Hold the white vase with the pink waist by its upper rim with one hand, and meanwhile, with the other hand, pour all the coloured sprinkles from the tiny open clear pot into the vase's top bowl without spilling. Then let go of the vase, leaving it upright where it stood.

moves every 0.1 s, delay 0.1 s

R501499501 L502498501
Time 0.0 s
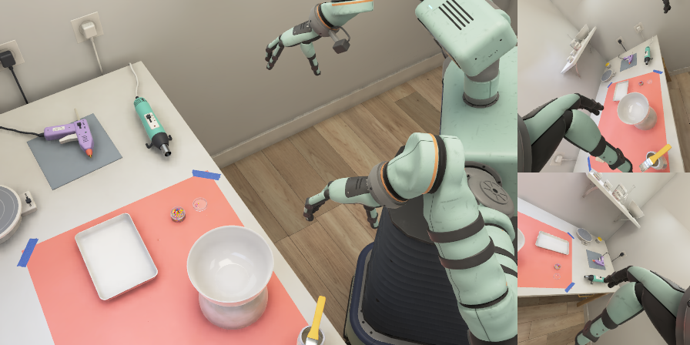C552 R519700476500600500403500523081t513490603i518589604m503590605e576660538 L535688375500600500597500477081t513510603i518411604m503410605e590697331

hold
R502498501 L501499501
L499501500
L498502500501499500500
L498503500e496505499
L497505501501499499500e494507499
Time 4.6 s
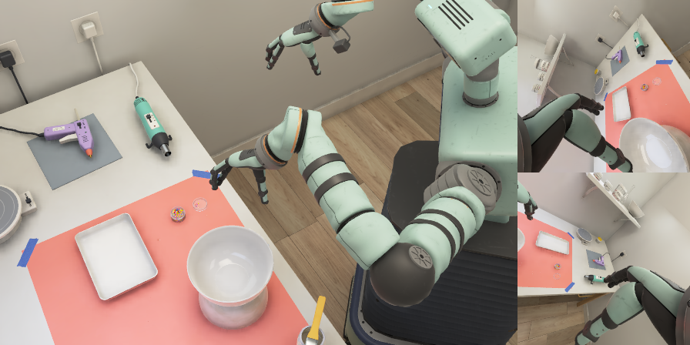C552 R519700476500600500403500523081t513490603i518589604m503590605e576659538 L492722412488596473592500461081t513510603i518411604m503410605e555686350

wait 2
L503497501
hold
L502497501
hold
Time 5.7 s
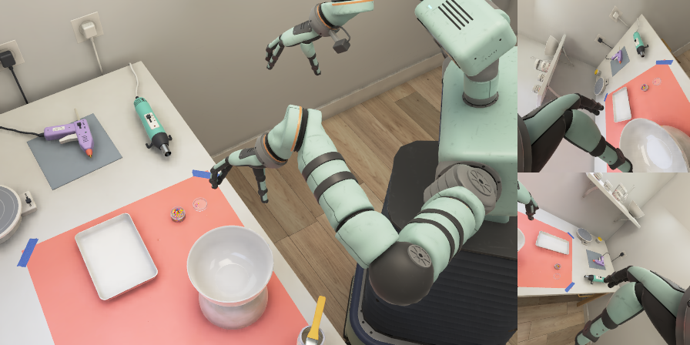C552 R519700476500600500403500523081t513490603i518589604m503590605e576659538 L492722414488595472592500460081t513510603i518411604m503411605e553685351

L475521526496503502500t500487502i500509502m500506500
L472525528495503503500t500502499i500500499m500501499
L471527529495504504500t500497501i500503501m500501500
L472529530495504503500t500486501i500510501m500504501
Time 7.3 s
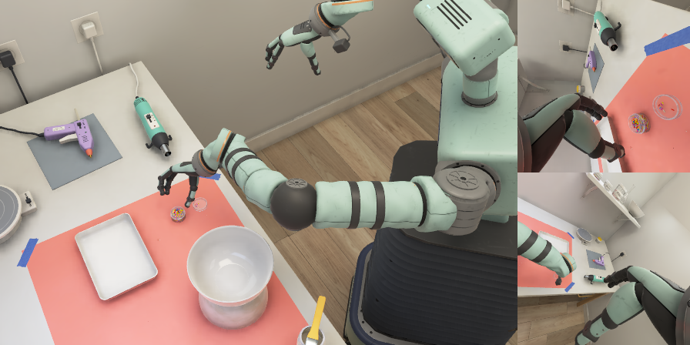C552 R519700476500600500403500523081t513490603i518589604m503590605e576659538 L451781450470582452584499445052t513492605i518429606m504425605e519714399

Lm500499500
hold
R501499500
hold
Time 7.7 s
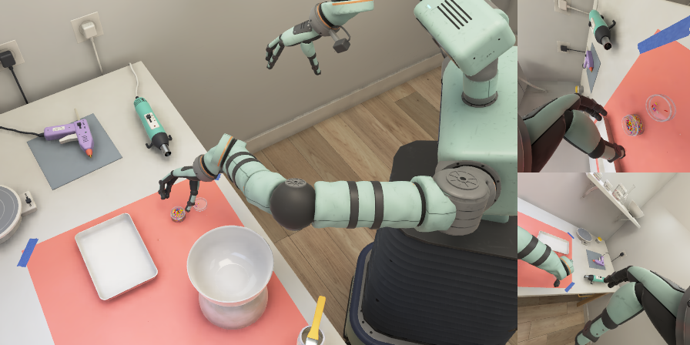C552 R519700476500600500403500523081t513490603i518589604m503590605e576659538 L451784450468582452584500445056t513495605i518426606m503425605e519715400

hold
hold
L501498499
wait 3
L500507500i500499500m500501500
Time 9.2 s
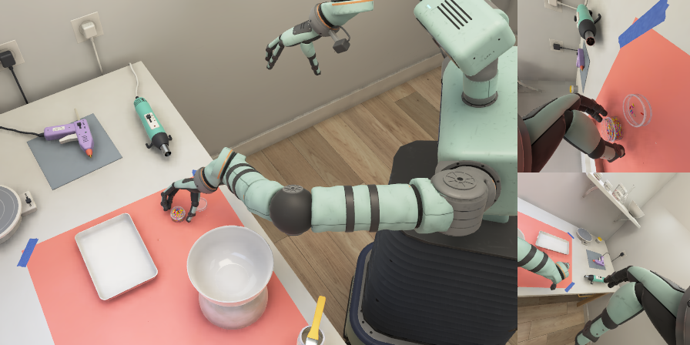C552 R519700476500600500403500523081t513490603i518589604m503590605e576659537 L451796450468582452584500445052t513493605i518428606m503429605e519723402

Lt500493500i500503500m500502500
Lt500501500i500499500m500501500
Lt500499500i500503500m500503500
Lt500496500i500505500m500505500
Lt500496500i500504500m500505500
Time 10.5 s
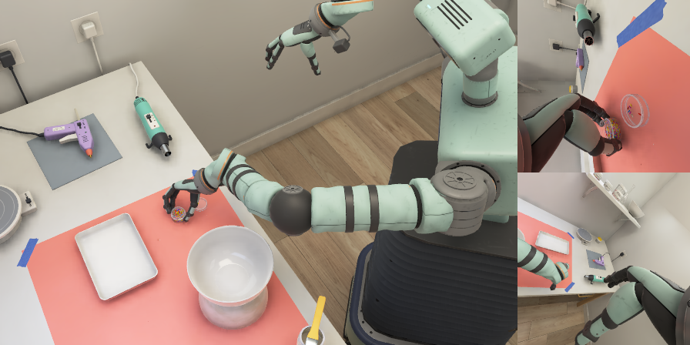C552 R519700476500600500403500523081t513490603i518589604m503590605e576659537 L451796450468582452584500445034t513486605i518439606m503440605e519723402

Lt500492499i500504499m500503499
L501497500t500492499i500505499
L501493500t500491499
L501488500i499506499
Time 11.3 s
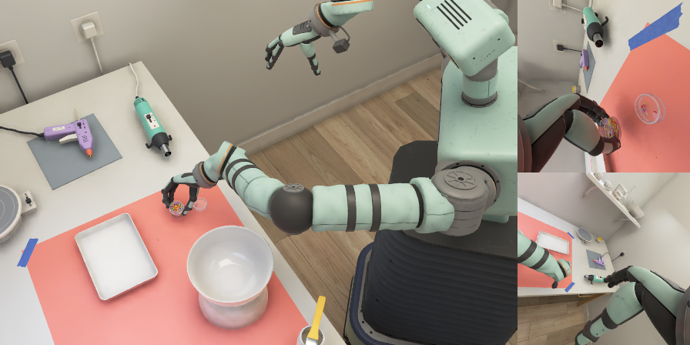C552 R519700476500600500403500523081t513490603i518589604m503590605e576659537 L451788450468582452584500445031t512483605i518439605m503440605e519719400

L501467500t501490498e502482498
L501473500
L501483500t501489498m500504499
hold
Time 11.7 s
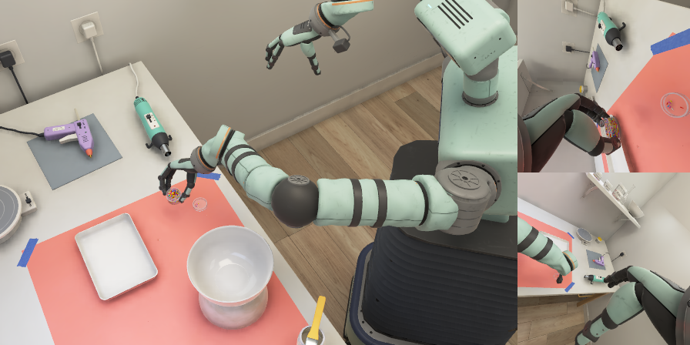C552 R519700476500600500403500523081t513490603i518589604m503590605e576659537 L451775450468582452584500445031t513483605i518439606m504440605e520710398

Li499508499
hold
Lt501488498i499508498
Lm500505499
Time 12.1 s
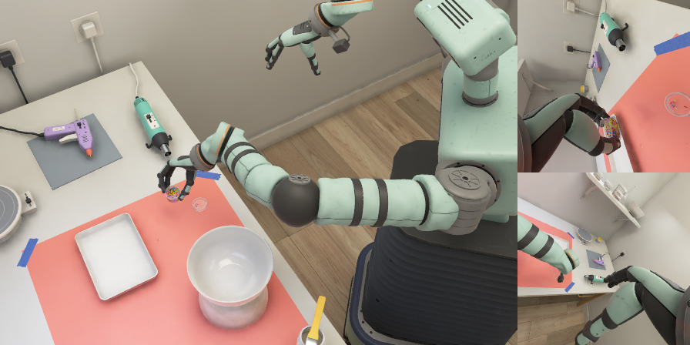C552 R519700476500600500403500523081t513490603i518589604m503590605e576659537 L450774450468582452584500445031t513483605i518439606m503440605e520709398

Lt501487498i500509498
hold
hold
hold
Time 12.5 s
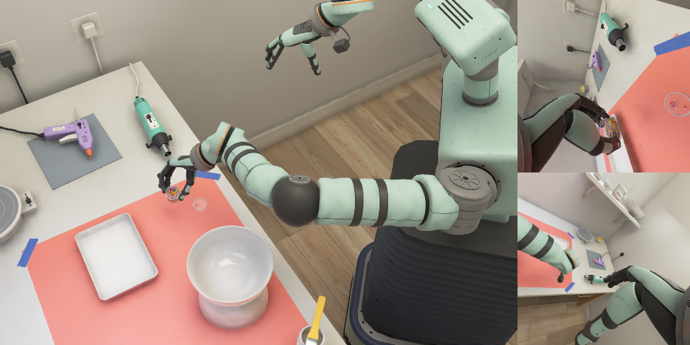C552 R519700476500600500403500523081t513490603i518589604m503590605e576659537 L450774450468582452584500445030t513483605i518439605m503441606e520709398

hold
hold
hold
L503488498
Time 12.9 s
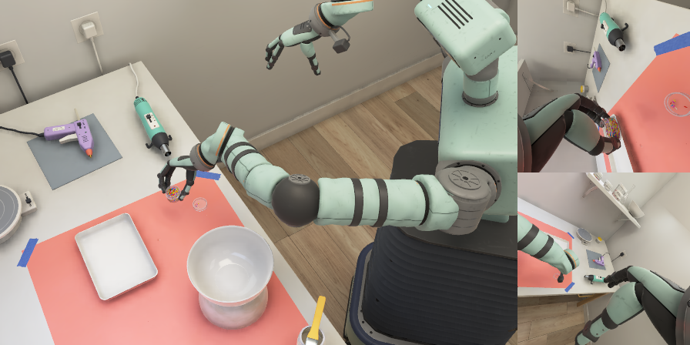C552 R519700476500600500403500523081t513490603i518589604m503590605e576659538 L450774450468582452584500445030t513483605i518439605m503441606e520709398

L504478494
L507471489501501500500
R502499499t500502501i500498501m500497500 L509468484
R500503491500496501500t500505501i500497501m500498500 L510468479500501500500
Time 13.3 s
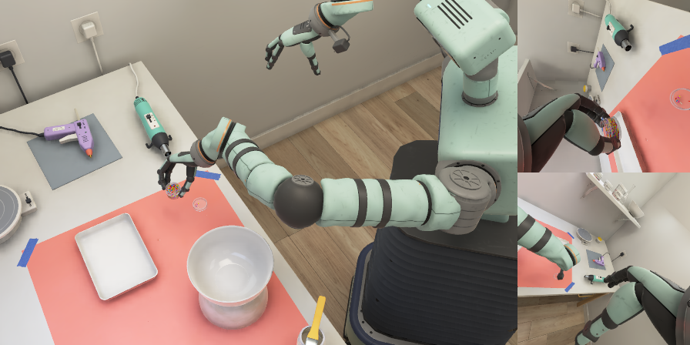C552 R519700476500600500403500523081t513490603i518589604m503590605e576659538 L452766447468582452583500445030t513483605i518439605m503441606e521705394

R497508483500492502500t500516504i500490503m500494501 L512470475
R494514475500489503500t500503501i500497501m500496500 L514474471499501500500
R492518469501486504500t500507501i500497501m500498500 L515479468499502499500
R492519465500483505500t501517501i499491502m500495500 L516482466e517490468
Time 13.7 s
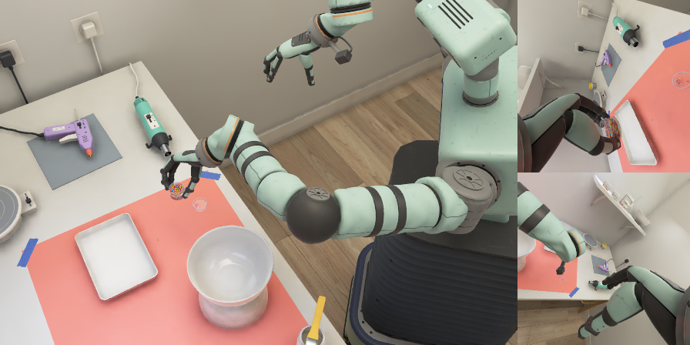C552 R517704469498600500401498512072t513499606i518582606m503585606e573661534 L457754436467582453582501443030t513483605i518439605m503441606e526697381

R492521464499482506500t500500499i500500499m500496500 L517486465500501500500e519491468
R491522465499483506500t500497498i500496499m500496500 L518489464500501500500
R492522465499482505500i500497498m500496500 L518492464
R492523465498482505500t500498499i500500499m500496500 L518495464500501499500
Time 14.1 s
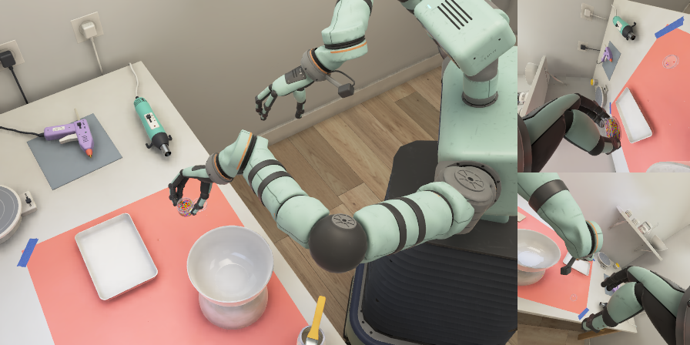C552 R512714453490600499401490486063t513504606i517579606m503580606e565668527 L464748421466582454581501441030t513483605i518439605m503441606e535693365

R491523467497482505500t500503500i500498500m500496500 L517496463
R491524468497482505500t500505500i500496500m500495500 L517498463500501500500
R491524469498482505500i500496500m500495500 L517500464
R491525470497482505500t500504500i500497500m500495500 L516501467499501500500
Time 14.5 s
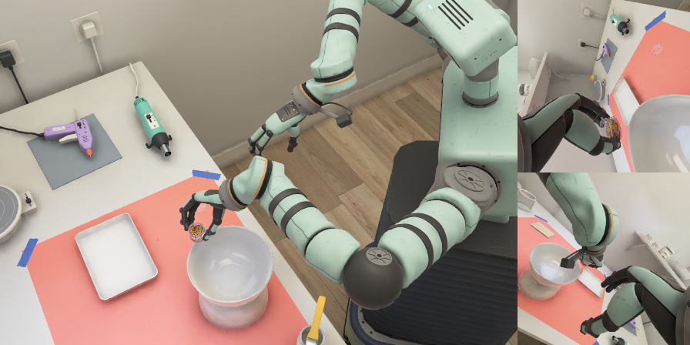C552 R508725437485599493410483461060t513503605i517575606m504576606e557678521 L471747404465582455580501440030t513483605i518439605m503441606e548694351

R492526471496482505500t500504500i500497500m500495500 L515501472
R492527473496482504500t500504500i500496500m500495500 L512501479500501499500
R491528476496483504500t500506500i500494500m500495500 L508500485
R492528480496484504500t500504500i500494500m500495500 L505499492
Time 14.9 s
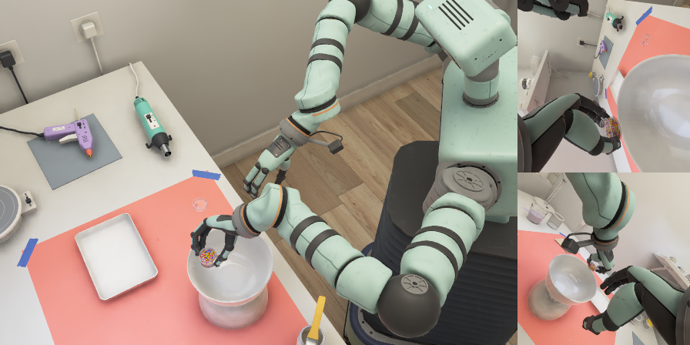C552 R504737423482597485425476438050t513508605i517571606m504570606e551691516 L477748391464582455579501438030t513483605i518439605m503441606e559696342

R493525485497486503500t500504500m500494500
R495520490497489503500t500504500i500495500
R497515495498492502500t500504500 L501498501
R500507498499496501500t500504499i500496499m500498499
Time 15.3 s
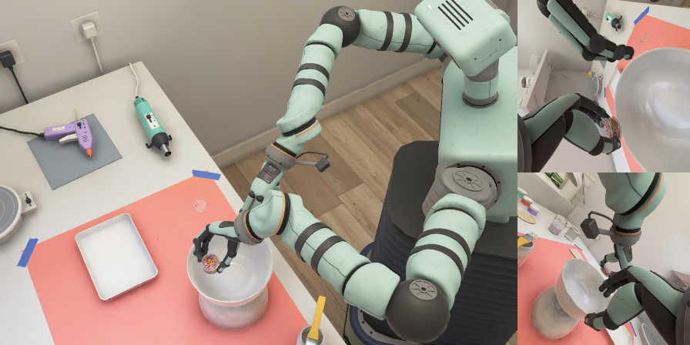C552 R501748416481595477441470425039t513513605i517565606m504563606e547703513 L478748389465582456579500438030t513483605i518439605m503441606e561697341

R501501500t501514498i500490498m500495499
Rt500501500i501500500m500500499
Rm500501500
Ri500505501
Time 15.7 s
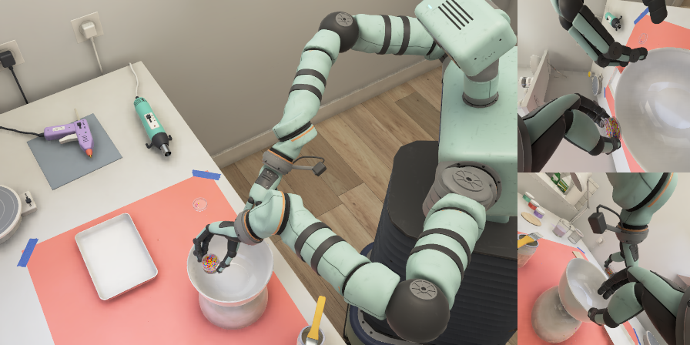C552 R500751415481595475444469423024t513522604i517557605m504560605e547706513 L478748389465582455579500438030t513483605i518439605m503441606e561697341

R502498501
hold
hold
hold
R500507500t500501500i500499500m500499500 L501498502
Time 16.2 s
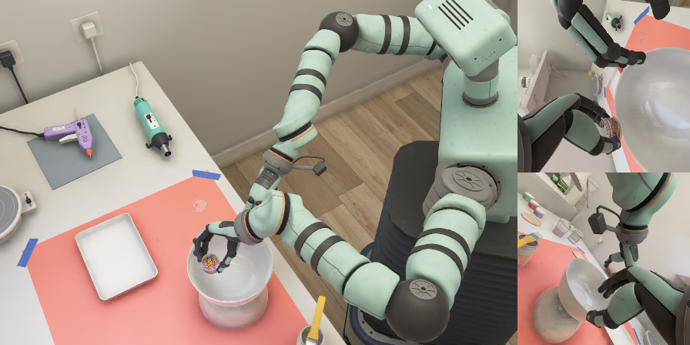C552 R500751415481595475443469424033t513516605i518562606m504562605e547706513 L478748389465582455579500438030t513483605i518439605m503441606e561697341

R499516498500499500500t500504500i500497500m500498500
R498518497m500499500
R498516497t500508499i500495499m500499500
R499512497t500503500i500497500m500496500 L502498500
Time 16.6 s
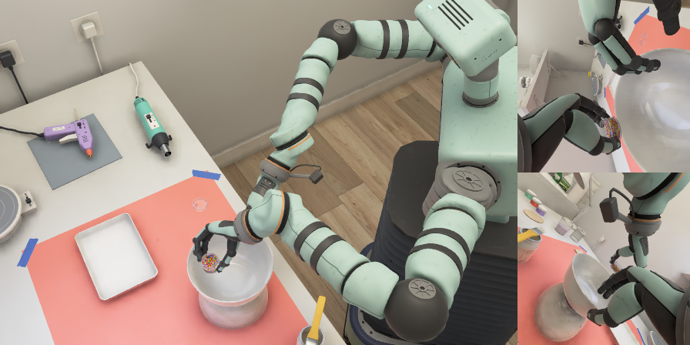C552 R499758414482595475444469423028t513519605i518560605m504560605e546710511 L478748389465582455579500438030t513483605i518439605m503441606e561697341

R500509498t500503499m500499500
R501507499t500500501m500499500
R501506500t500499500
R501503500t500503499i500497499m500498500
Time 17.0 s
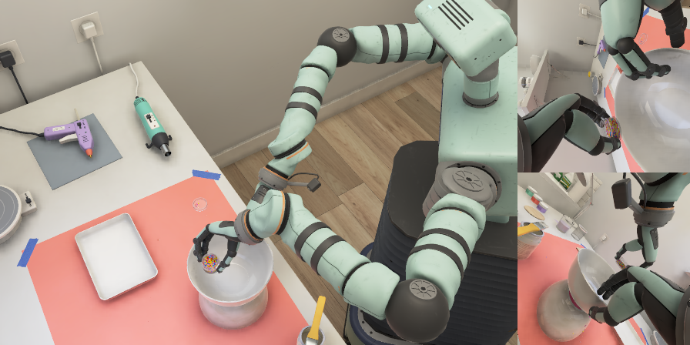C552 R498762412482595475444469423023t513523604i517557605m504559605e546713509 L478748389465582455579500438030t513483605i518439605m503441606e561697341

Rt500501500i500498500 L501498501
Rt500501500m500501500
Rt500504500i500497500m500500499
Rt500503500i500496500m500496500
Rt500503500i500495500m500496500
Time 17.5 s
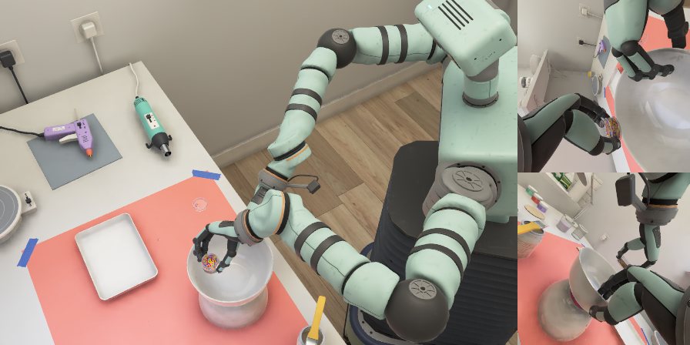C552 R498763412482595475444469423018t513525604i517554605m504558604e546714509 L478748389465582455579500438030t513483605i518439605m503441606e561697341

Rt500503500i500495500m500497501
Ri500495500m500496500
Rt499503500i500495500m500496500
Rt499503500i500495500m500495500
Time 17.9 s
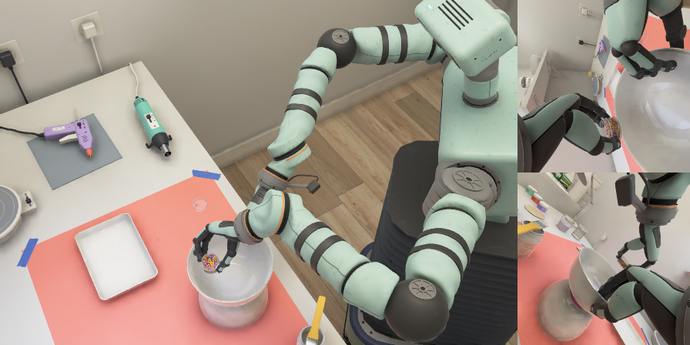C552 R498763412482595475444469423009t513528604i517548605m504553605e546714509 L478748389465582455579500438030t513483605i518439605m503441606e561697341

Rt500503500i500494500m500496500
Rt500503500m500496500
Rt500499500m500495500
Ri500498499m500495500
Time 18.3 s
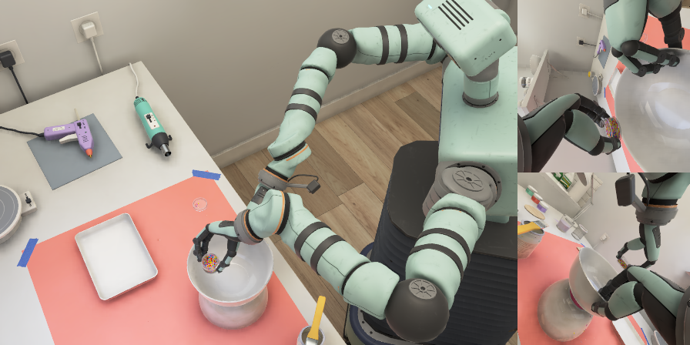C552 R498763412482595475444469423003t513531604i518544606m504548605e546714509 L478748389465582455579500438030t513483605i518439605m503441606e561697341

Rm500495500
Rt500503500i500496499m500501500
Rt501508498i500495498m500500499
Rt501512496i499493497m500499498
Rt501512496i499492497
hold
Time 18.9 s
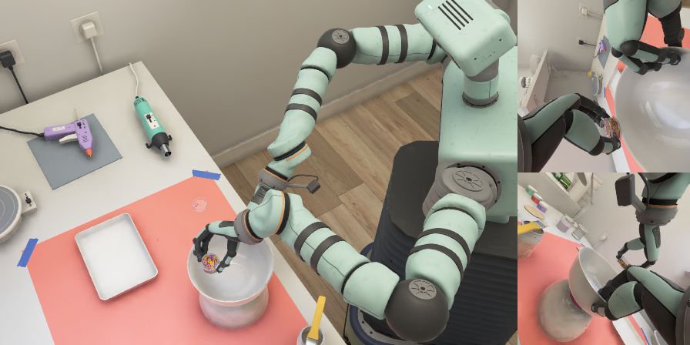C552 R498763412482595475444469423000t513531604i518542605m504544604e546714509 L478748389465582455579500438030t513483605i518439605m503441606e561697341

Ri499491497
hold
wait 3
R503497501
R503496502
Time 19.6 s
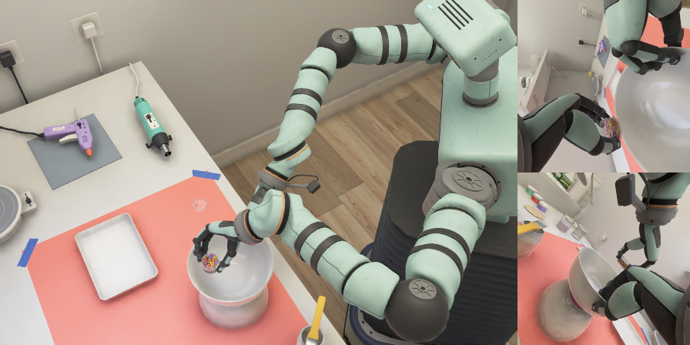C552 R498763412482595475444469423000t512531604i517542605m504544604e546714509 L478748389465582455579500438030t513483605i518439605m503441606e561697341

hold
hold
hold
L502498502502496499500
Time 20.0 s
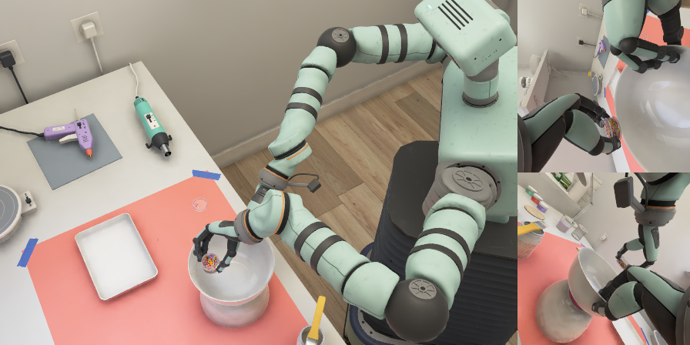C552 R498762413482595475444469423000t512531604i517542605m504544604e546714509 L478748389465582455579500438030t513483605i518439605m503441606e561697341

L503498503504493497500
L504497504506490496500
L505497504508487495500
L506497504510486495500
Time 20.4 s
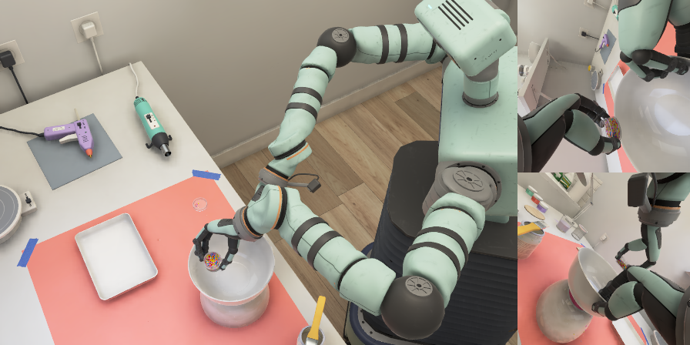C552 R498762413482595475444469423000t512531604i517542605m504544604e546714509 L479748390474587458586500448030t513483605i518439605m503441606e559696342

L506498505510486495500
L505498505511486495500
L505498504512487496500
L505498503512487497500
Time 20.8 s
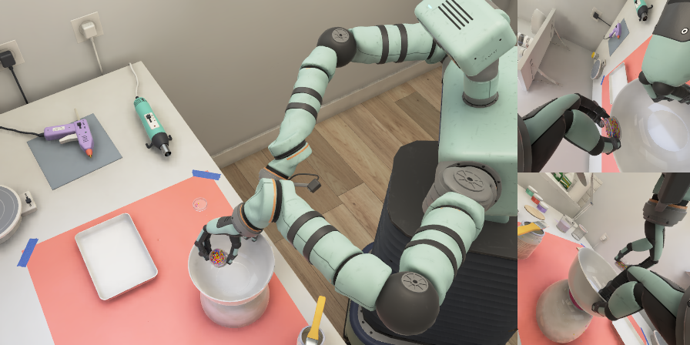C552 R498762413482595475444469423000t512531604i517542605m504544604e546714509 L482749393489595469595500468030t513483605i518439605m503441606e558695343

L506498503512487497500
L506498503513488497500
L505499503514488498500
L505499502514488498500
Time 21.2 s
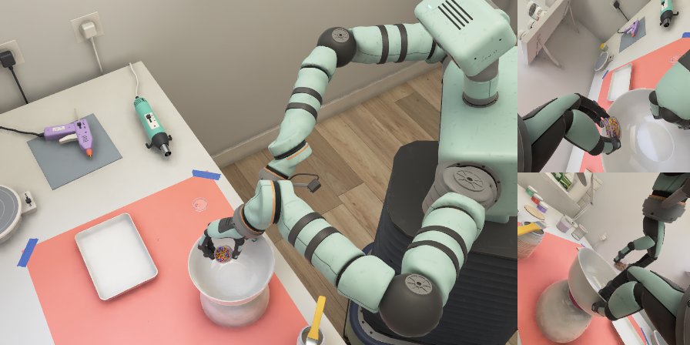C552 R498762413482595475444469423000t512531604i517542605m504544604e546714509 L484749394498599488599500487030t513483605i518439605m503441606e559696343

L505498502514489499500
L505498501515489500500
L505498501515490501500
L504498500515491501500
